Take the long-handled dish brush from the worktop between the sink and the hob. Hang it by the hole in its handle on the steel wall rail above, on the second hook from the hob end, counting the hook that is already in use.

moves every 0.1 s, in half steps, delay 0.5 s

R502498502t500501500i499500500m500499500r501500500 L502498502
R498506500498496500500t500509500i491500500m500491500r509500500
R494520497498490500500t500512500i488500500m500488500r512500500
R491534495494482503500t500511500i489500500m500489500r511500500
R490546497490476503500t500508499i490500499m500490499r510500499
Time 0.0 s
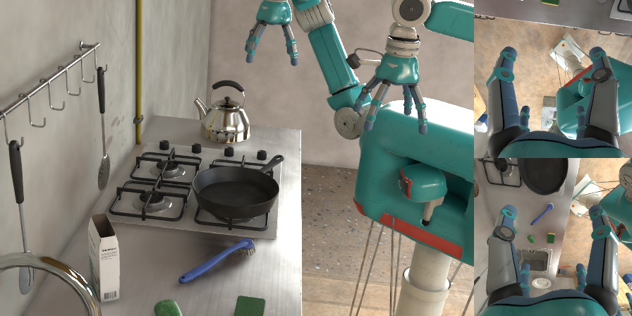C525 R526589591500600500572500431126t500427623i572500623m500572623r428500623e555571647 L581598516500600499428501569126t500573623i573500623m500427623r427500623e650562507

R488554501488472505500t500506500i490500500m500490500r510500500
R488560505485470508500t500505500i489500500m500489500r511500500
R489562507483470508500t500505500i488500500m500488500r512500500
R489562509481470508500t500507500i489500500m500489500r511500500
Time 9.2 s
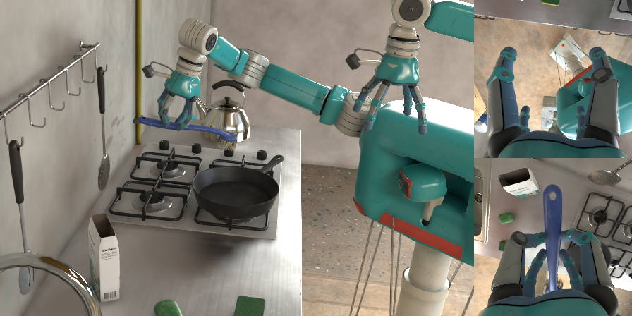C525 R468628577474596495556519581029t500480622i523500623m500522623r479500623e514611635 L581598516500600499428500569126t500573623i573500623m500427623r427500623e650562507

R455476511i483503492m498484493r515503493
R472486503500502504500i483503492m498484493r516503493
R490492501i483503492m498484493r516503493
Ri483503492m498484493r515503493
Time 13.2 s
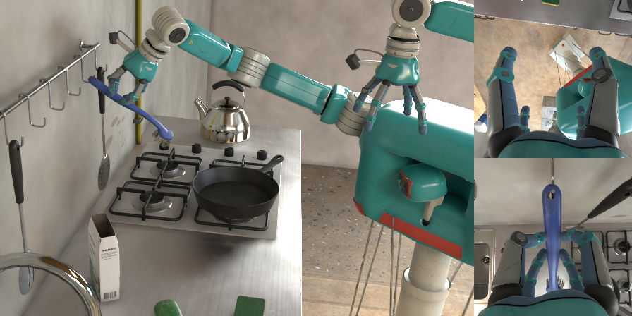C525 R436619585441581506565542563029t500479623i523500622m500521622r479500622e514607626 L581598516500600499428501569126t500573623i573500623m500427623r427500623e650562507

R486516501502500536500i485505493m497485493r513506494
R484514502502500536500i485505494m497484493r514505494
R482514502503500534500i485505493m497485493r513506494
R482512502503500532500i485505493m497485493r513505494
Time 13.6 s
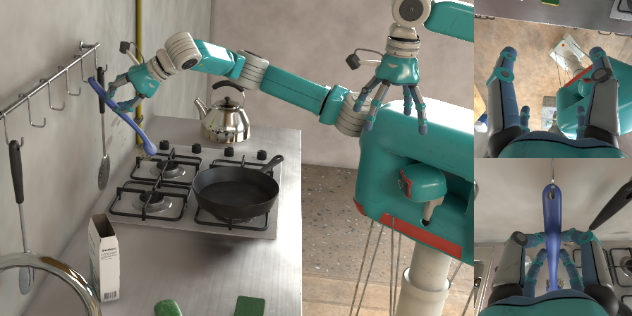C525 R433623586422562507551557565029t500479623i523500622m500521623r479500622e514612637 L581598516500600499428501569126t500573623i573500623m500427623r427500623e650562507

R482510502503498530500i485505494m497485494r513505494
R484508502503498528500i485505493m497485493r513505494
R486506501502500524500i485505494m497484493r513505495
R490504499502500518500i485505493m497485493r513505494e497504494
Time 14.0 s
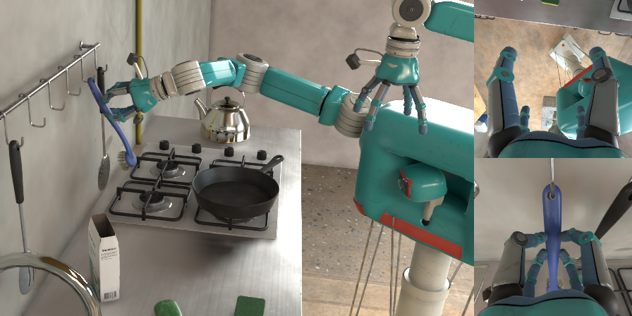C525 R429627586409540509535567566029t500479623i523500622m500521623r479500622e515616643 L581598516500600499428501569126t500573623i573500623m500427623r427500623e650562507

R492502499501500514500i485505493m497485493r513505494e503474492
R493506493501498512500i485505494m497484493r513505495e504452480
R495508488501498510500i485505494m497484493r513505495e505446471
R494502497503498510500t500509495i484500493m500486493r514500493e507444469
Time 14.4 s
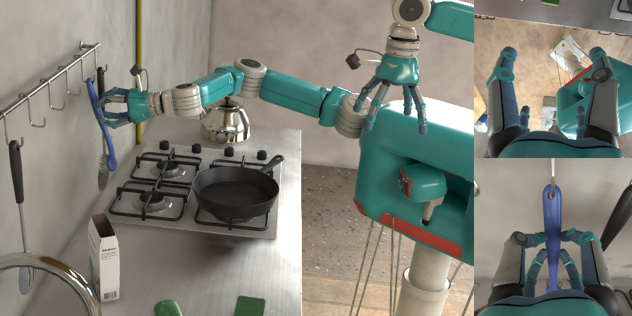C525 R425629587402518509520571567029t500479623i523500622m500521623r479500622e514620644 L581598516500600499428501569126t500573623i573500623m500427623r427500623e650562507

R493498507503500506500t500508497e508454477
R495496507e505476487
Rt500506498
hold
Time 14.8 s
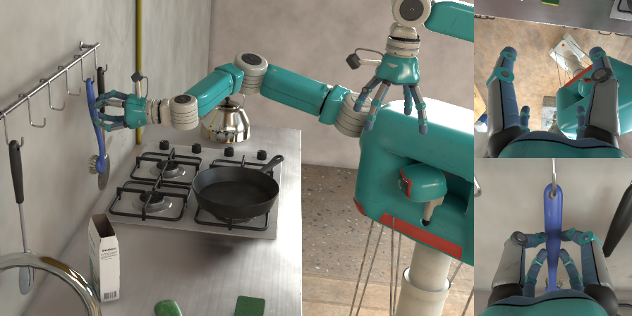C525 R423630586401507509512573568027t500480622i523500623m500521622r479500623e515616642 L581598517500600499428501569126t500573623i573500623m500427623r427500623e650562507

hold
R498498502t500502499i488500495m500491496r511500495
Rt500491501i500500499m500503499r498500498
R498498502t500480502i514500500m500517501r485500500
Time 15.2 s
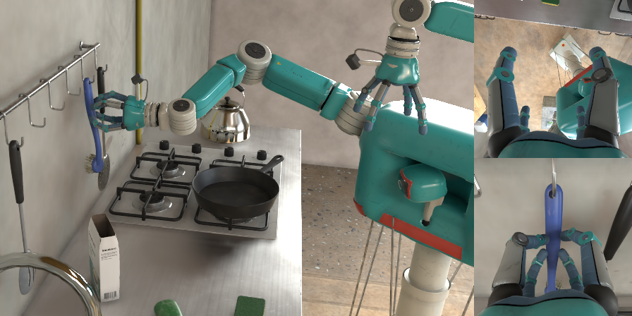C525 R422630587400503509508573568023t500483621i523500623m500520622r479500623e516607637 L581598516500600499428501569126t500573623i573500623m500427623r427500623e650563507

R500498500502500500500t500477502i518500501m500520501r481500500
R504498500i518500501m500518501r482500501
R508498501i510500500m500510500r490500500
R516496500i504500500m500504500r496500500
R526496499
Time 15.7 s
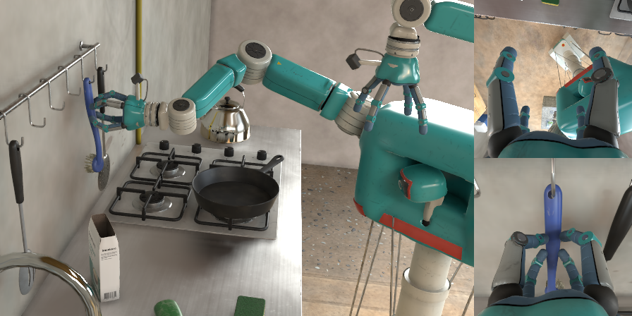C525 R422630587400504509509573568029t500479621i523500622m500522622r478500622e516607637 L581598516500600499428501569126t500573623i573500623m500427623r427500623e650563507

R538496498e507488511
R550494497e509484513
R560494496e510486517
R566496497e508492519
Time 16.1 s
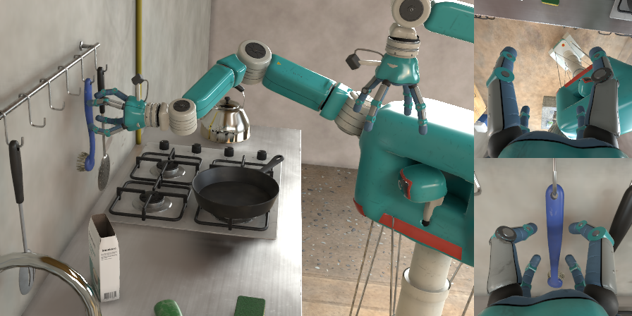C525 R422630587400503509509572569067t500459623i541500623m500540623r460500623e516607638 L581598516500600499428501569126t500573623i573500623m500427623r427500623e650563507

R568496497e508494517
R564496498e507494513
R554496497
R544496498
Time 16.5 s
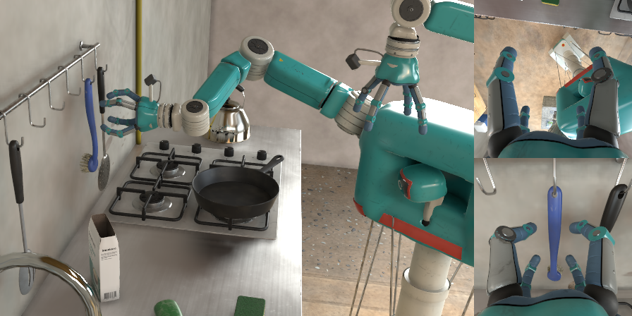C525 R431630586400503509509572569068t500459623i541500623m500541623r459500623e518605640 L581598516500600499428501569126t500573623i573500623m500427623r427500623e650563507

R530496499
R520496498498500500500
R510498499
hold
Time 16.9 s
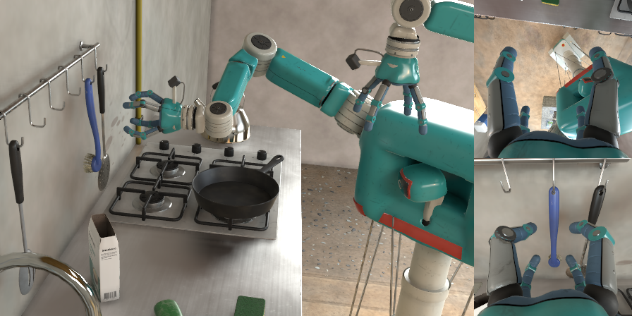C525 R445630585400503509509572569068t500459623i541500623m500541623r459500623e520603644 L581598516500600499428501569126t500573623i573500623m500427623r427500623e650562507

R502498502
hold
hold
hold
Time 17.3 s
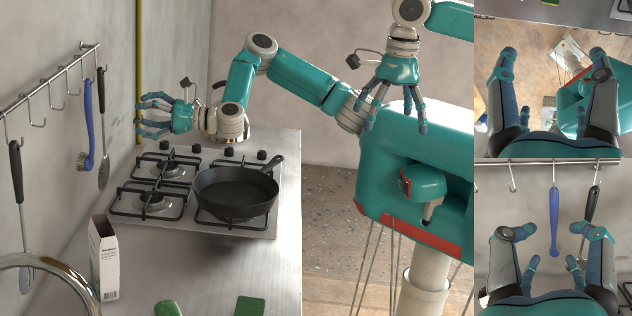C525 R451630584400503509509572568068t500459623i541500623m500541623r459500623e520602645 L581598516500600499428501569126t500573623i573500623m500427623r427500623e650562507

hold
hold
hold
hold
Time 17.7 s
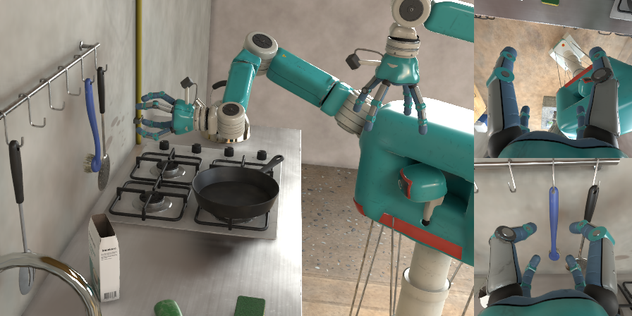C525 R451630584400503509509572568068t500459623i541500623m500541623r459500623e520603645 L581598516500600499428501569126t500573623i573500623m500427623r427500623e650562507

hold
hold
hold
hold
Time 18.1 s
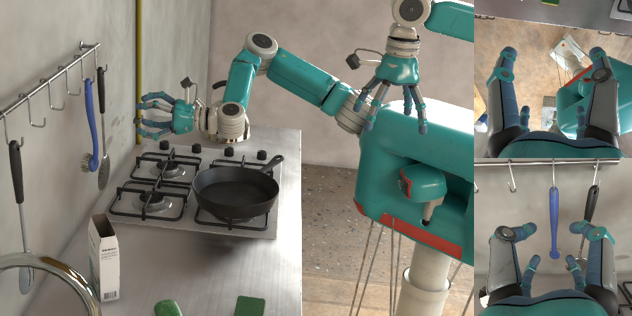C525 R451630584400503509509572568068t500459623i541500623m500541623r459500623e520603645 L581598516500600499428501569126t500573623i573500623m500427623r427500623e650562507

hold
hold
hold
hold
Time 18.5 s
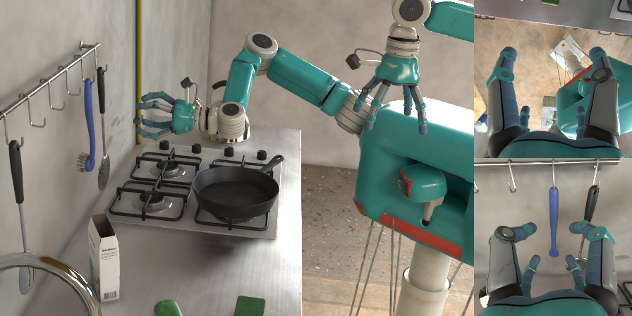C525 R451630584400503509509572568068t500459623i541500623m500541623r459500623e520603645 L581598516500600499428501569126t500573623i573500623m500427623r427500623e650562507

hold
hold
hold
hold
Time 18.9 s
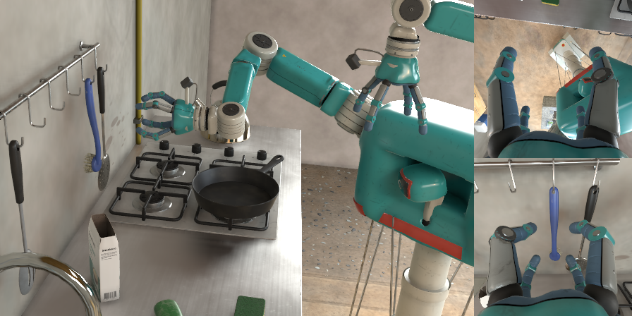C525 R451630584400503509509572568068t500459623i541500623m500541623r459500623e520603645 L581598516500600499428501569126t500573623i573500623m500427623r427500623e650562507

hold
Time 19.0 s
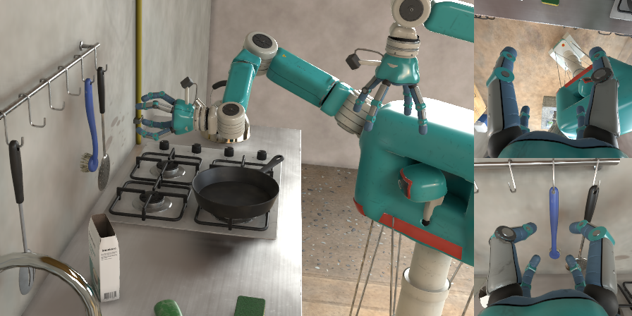C525 R451630584400503509509572568068t500459623i541500623m500541623r459500623e520603645 L581598516500600499428501569126t500573623i573500623m500427623r427500623e650562507

hold
hold
hold
hold
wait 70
done
